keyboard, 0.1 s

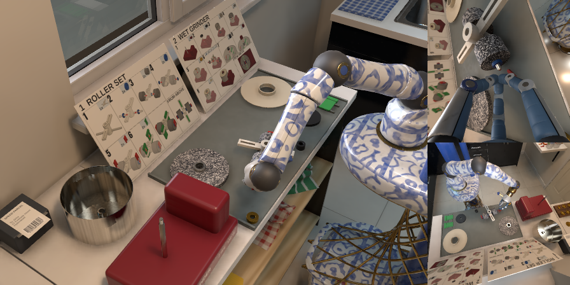R 137 1037 991, 0 71 71, 2 71 -71, 0, tips 0 -8 147, 7 3 147, -6 3 147. Base. Camera 1961, 1 67 74, 100 -1 0

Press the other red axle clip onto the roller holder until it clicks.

-
